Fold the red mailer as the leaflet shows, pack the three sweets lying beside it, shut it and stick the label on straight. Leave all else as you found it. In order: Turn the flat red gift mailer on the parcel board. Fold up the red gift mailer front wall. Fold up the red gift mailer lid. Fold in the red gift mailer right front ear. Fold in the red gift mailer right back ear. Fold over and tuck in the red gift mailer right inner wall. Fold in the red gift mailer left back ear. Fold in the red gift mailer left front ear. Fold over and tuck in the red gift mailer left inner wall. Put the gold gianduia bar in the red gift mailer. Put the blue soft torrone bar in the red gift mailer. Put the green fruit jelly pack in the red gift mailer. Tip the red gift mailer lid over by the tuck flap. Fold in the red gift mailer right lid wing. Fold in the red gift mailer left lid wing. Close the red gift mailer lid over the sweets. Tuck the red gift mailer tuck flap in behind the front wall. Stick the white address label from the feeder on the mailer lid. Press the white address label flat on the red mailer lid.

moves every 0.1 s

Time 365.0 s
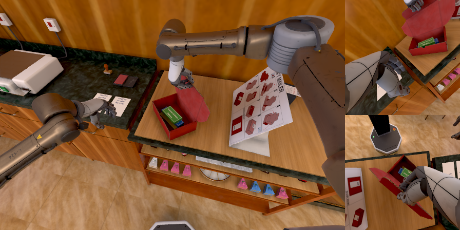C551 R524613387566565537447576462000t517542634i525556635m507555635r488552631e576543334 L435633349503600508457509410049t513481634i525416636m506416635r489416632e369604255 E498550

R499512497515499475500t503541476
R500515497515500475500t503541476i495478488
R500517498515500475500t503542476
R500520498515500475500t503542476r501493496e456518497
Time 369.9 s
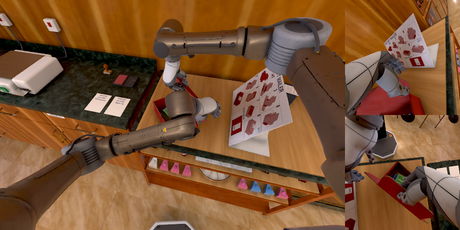C551 R517614382557575532438566457000t517543633i525556635m507555635r488553631e574544334 L540631350511596526413522457049t513481634i525416636m506416635r489416632e434616300 E498550

Rt502540477 L487522499502500496500
Rt502539477 L477514495502500495500
Rt502539477 L470508494504501493500
Rt502539477 L467507498506502489500
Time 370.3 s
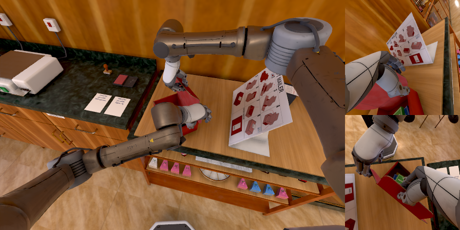C551 R517614382557575533438566456000t517543633i525556635m507555635r488553631e574544334 L531637348520593531415532459049t513481634i525416636m506416635r490413632e424622292 E498550

Rt502539478r501489494 L467508505508503486500r499503499
Rt502539478 L470508513509503484500r498504499
Rt502539478r502489494 L474508521509503483500r498504499
Rt501539478 L481506526508502485500r499505499
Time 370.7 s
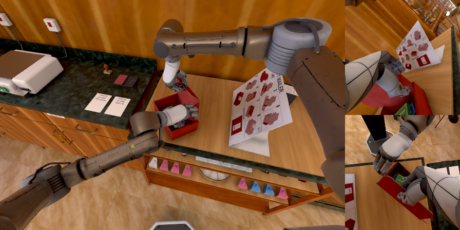C551 R517614383557575532438566456000t517543633i525556635m507555635r489553631e575544334 L521640355543581540423556469049t513482634i525416636m506416635r489414631e410625280 E498550

Rt501539478 L488504526507501488500
Rt501539478r500490494 L491501512503500494500r499503500
Rt501539478r499491495 L487499496498499499500
Rt501539478 L475498488491498501500
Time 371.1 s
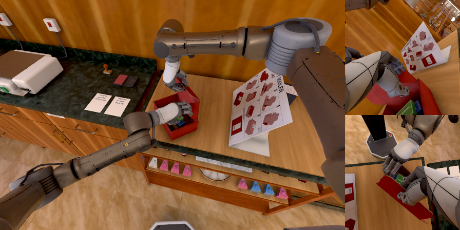C551 R518614382557575532438566456000t517543633i525556635m507555635r488553631e575544334 L515640358549577541427562470049t513482634i525416636m506416635r488418631e404624278 E498550

Rt501539478r500490494 L462497489487496500500r499499501
Rt501539478r501489494 L455495501486495501500
Rt501539478 L455495514488494503500r501498500
Rt501539478 L459493527491492505500
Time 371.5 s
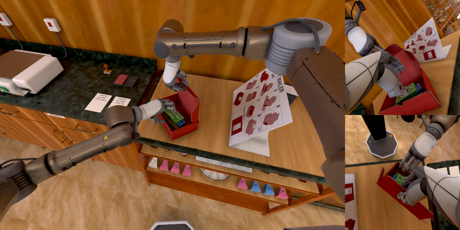C551 R518614383557575532438566456000t517543633i525556635m507555635r488553631e575544334 L496639361544585530429553453049t513482634i525416636m506416635r488417631e391614278 E498550

Rt501539478 L465493531494492506500
Rt501539478 L479494521497495504500
Rt501539478 L493498507499498502500
Rt501539478
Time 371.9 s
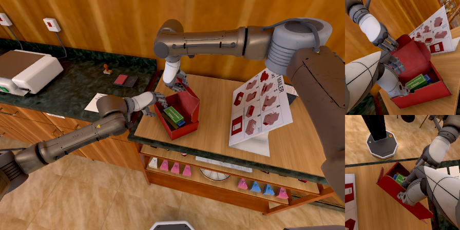C551 R518614382557575532438566456000t517543633i525556635m507555635r487553631e575544334 L488638368538588528430547447049t513482634i525416636m506416635r489416631e386607282 E498550

Rt501539478
R501499499t501539478
Rt501539478i494478488m498490495
Rt501539478
Rt501539478 L502500498
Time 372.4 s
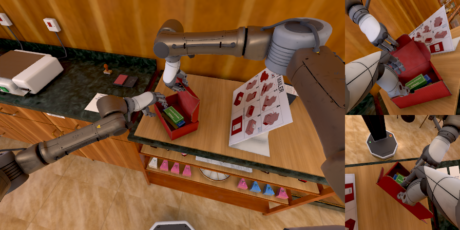C551 R518614382557575532438566456000t517543633i526556635m505555635r487553631e575544334 L488638368538588529430547447049t513482634i525416636m506416635r489416631e386607282 E498550

Rt501539478i494478488m500491495
Rt501539478r502489493
Rt500539478
Rt500539479r501490494
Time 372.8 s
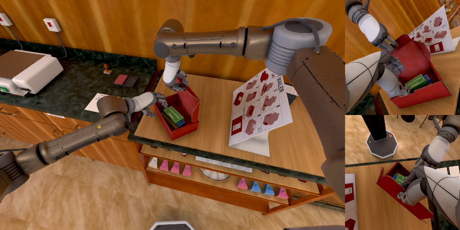C551 R518614383557575532438566456000t517543633i525556635m506555635r491553630e575544334 L488638368538588529430547447049t513482634i525416636m506416635r489416631e387607282 E498550

Rt500539478r499492495 L497495510499498502500
Rt500539478 L491489530497496504500
Rt500539478 L488484545496494504500
Rt500538479 L488482550496493505500
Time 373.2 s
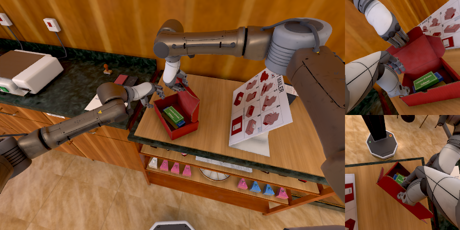C551 R518614383557575532438566456000t517543633i525556635m506555635r489553630e575544334 L484634382531591526431541440049t513482634i525416636m506416635r489416631e388601290 E498550

Rt500538479 L492481550496493506500
Rt500538479 L499480550496493506500
Rt500538479 L505479550495494505500
Rt500538479 L510479550494494505500
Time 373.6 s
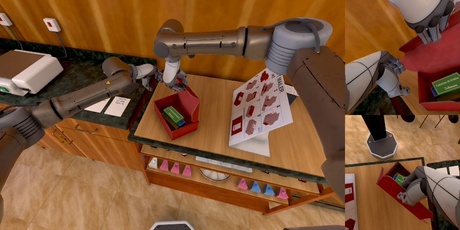C551 R518614382557575532438566457000t517543633i525556635m506555635r489553630e575544334 L483626404522595521434531431049t513482634i525416636m506416635r489416631e397588306 E498550

Rt500538479 L516482548492496504500
Rt500538479 L525486545488499502500
Rt500538479 L533492537487501500500
Rt500538479 L539500527491501499500
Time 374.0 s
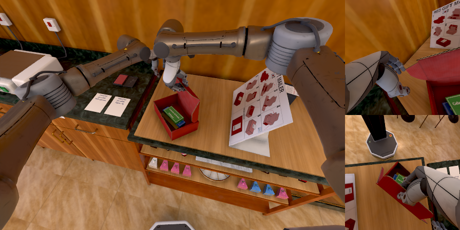C551 R518614382557575532438566456000t517543633i525556635m506555635r489553630e575544333 L494622422521598504435517426049t513482634i525416636m506416635r489416631e420573323 E498550

Rt500538479 L533511516496501499500
Rt500538479 L520522505500500499500
Rt500538479 L506526496502500498500
Rt500538479 L494523489503500498500
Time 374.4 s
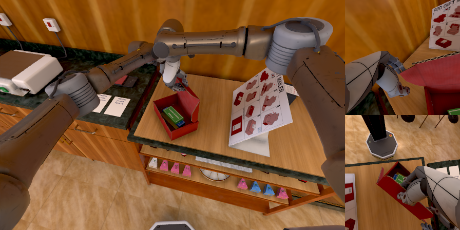C551 R517614382557575532438565456000t517543633i525556635m506555635r489553630e574544333 L501631424523597503434518427049t513482634i525416636m506416635r489416631e436575325 E498550

Rt499538479 L484516484504502497500
Rt499538479 L478509479506504494500
Rt499538479 L478507475508505490500
Rt499539478 L482508470511506486500
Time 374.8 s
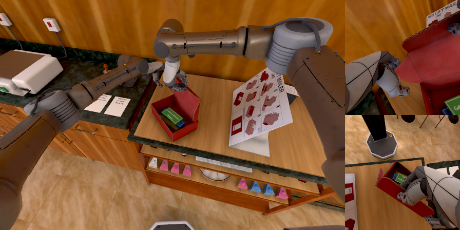C551 R517614382557575533439566456000t517542633i525555635m506555635r489554630e575544334 L493635416534593512433533433051t513482634i525414636m506415636r489416631e420585319 E498550

Rt499539479r500492495 L491508468513506484500i500502500m500502500
Rt499539479 L501509466513505483500i500504500
Rt499539479r500492496 L510508470511505485500i500504500
Rt499538479r500493496 L514505476508505488500i501505500
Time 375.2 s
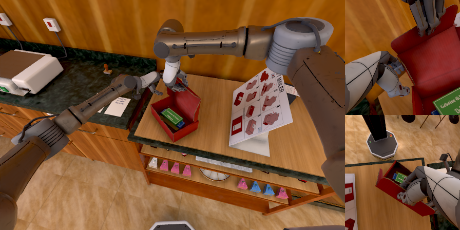C551 R518614382557575533439566456000t517542633i525555635m506555635r490555630e576544334 L495638405555580524439558446049t513482634i523415636m506417636r489416631e409600306 E498550

Rt499539479 L509501488506503494500i502505500
Rt499539479 L495497503504501502500e501496503
Rt499538479r499494497 L487493517502501507500i501500500
Rt499538478 L488491526501503508500
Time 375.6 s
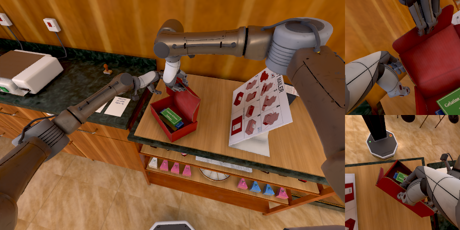C551 R518614382557575533438566456000t517543633i525556635m506555635r489555630e575544334 L492637409553581527436558450047t513482634i525419635m506417636r489416631e409601305 E498550

Rt499538478m500490494 L495492526497506506500i500498500
Rt499538479r500493496 L500494521491508503500i500498500
Rt499538479 L502495516487508501500i500498500
Rt499538479m499490495 L504496509488507500500
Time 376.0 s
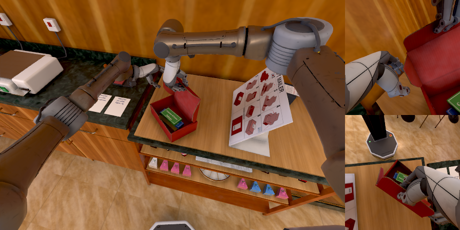C551 R518614382557575533438566456000t517543633i525556635m507555635r488555629e575544334 L491635417552585510429550451049t513482634i525417635m506417636r489416631e424590317 E498550

Rt499538479 L504498501493504500500
Rt499538479 L501499497
Rt498538479
Rt498538479r501494497 L498497497500499500500
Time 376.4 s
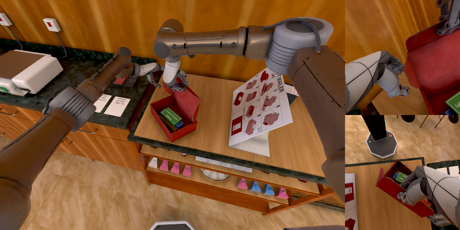C551 R518614382557575533438566456000t517543633i525556635m506555635r488555629e575544334 L492635417553585505428548450049t513482634i525417635m506417636r489416631e431585321 E498550

Rt498538479
Rt498538479
Rt498538478
Rt498538478
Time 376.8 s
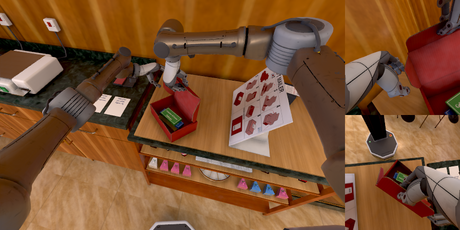C551 R518614382557575533438566456000t517543633i525556635m506555635r489555630e575544334 L492635418553585505428548450049t513482634i525417635m506417636r489416631e431585321 E498550

Rt498538479 L500497496
Rt498538479 L499497495
Rt498538479r500495497
Rt498538479
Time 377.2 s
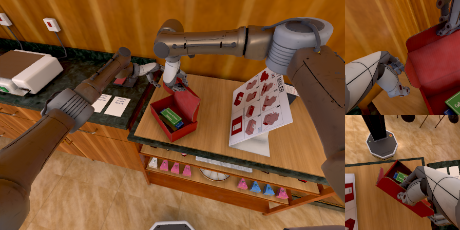C551 R518614382557575533438566456000t517543633i525556635m506555635r489555629e575544334 L492635417553585505428548450049t513482634i525417635m506417636r489416631e430585320 E498550

Rt498538479m500489494
Rt499536481i495479489m500490495r500495498
Rt498519493i497490496m499495498r500498499
Rt500500499i501500500m499500500r500501500
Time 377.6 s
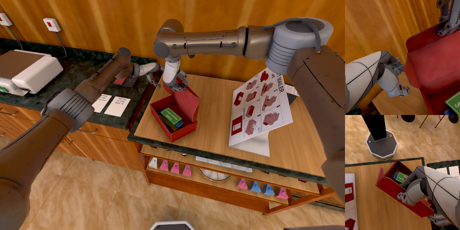C551 R518614382557575533438566457000t517542633i524556635m507556635r489555630e575544334 L492635417553585505428548450049t513482634i525417635m506417636r489416631e430585320 E498550

Rt500499500i501500500m499500500
Ri500501500m499501500
Rt500501500r500501500
Rt500500499i500502499m500502499r500502500
Rt499496500i500506500m500506500r500506500
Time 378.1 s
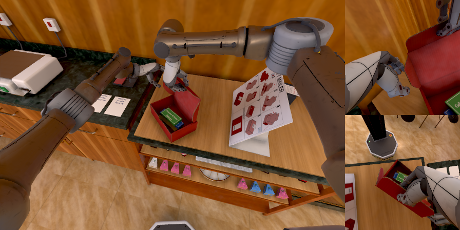C551 R518614382557575533438566457002t517540633i525558635m506557635r489557629e575544334 L492635417553585505428548450049t513482634i525417635m506417636r489416631e430586320 E498550

Rt499491500i500509500m500510500r500510501
Rt498489501i500511501m500512501r500512501
Rt498489500i500512500m500512500r500513501
Rt498490500i500512500m500512500r500513501
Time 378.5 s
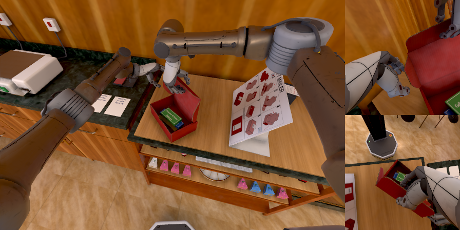C551 R518614382557575533438566457026t515528634i525571635m506571635r489571631e575544333 L492635417553585505428548450049t513482634i525417635m506417636r489416631e430586320 E498550

Rt498490500i500511500m500511500r500512501
Rt498489500i500511500m501511500r500511500
Rt498489500i500510500m501511500r500511500
Rt498489500i500511500m500511500r500511500
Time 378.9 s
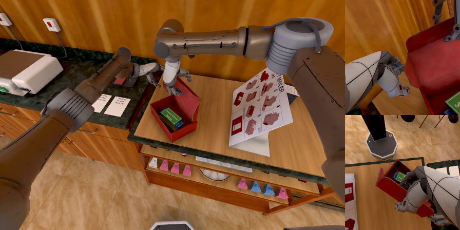C551 R518614382557575533438566457054t513515634i525585635m507586635r489586631e575544333 L492635417553585505428548450049t513482634i525417635m506417636r489416631e430586320 E498550

Rt498489500i500511500m500511500r500511500
Rt499494500
Rr500503500
hold
hold
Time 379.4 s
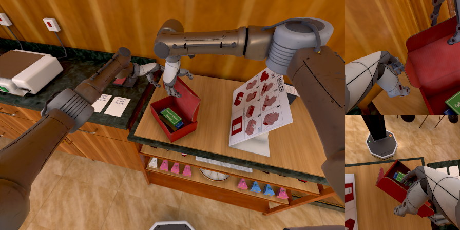C551 R518614382557575533438566457075t511506634i525596635m507596635r489597631e575544333 L492635417553585505428548450049t513482634i525417635m506417636r489416631e430586320 E498550

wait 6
R500498498
R499497497
R495492495
R490485493
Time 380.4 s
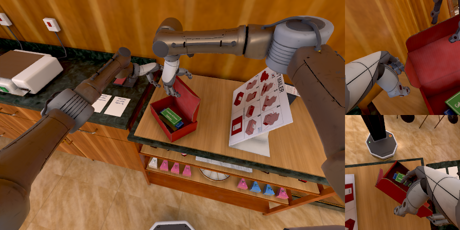C551 R516612381557575533438565457075t511506634i525596635m507596635r489597631e575543333 L492635417553585505428548450049t513482634i525417635m506417636r489416631e429586320 E498550

R486476491
R483468488
R485473489
R493486494
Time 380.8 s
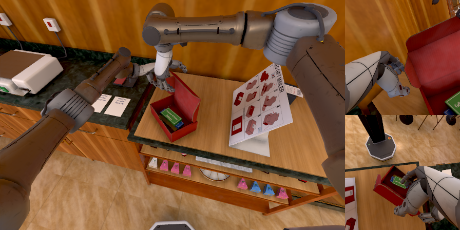C551 R510601378557575533438566457075t511506634i525596635m507596635r489597631e572538334 L492635417553585505428548450049t513482634i525417635m506417636r489416631e430586320 E498550

hold
hold
hold
hold
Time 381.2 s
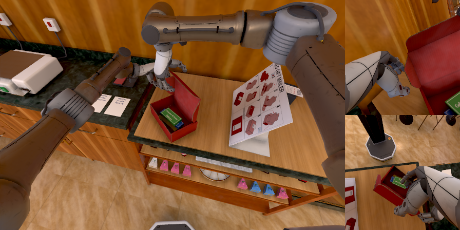C551 R510601378557575533438566457075t511506634i525596635m507596635r489597631e571537333 L492635417553585505428548450049t513482634i525417635m506417636r489416631e430585320 E498550

R500499498 L500497496
R499499498
hold
hold
hold
